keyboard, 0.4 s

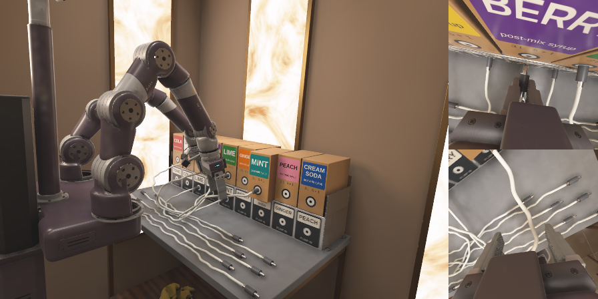R -8 297 890, 23 97 10, 39 0 -92, 78. L -83 315 1240, 30 91 29, 69 0 -72, 16. Base. Camera 488, 1 16 99, 100 -5 0

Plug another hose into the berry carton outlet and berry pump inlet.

R> d17 r34 w10 i2 q7 l4 L> x16
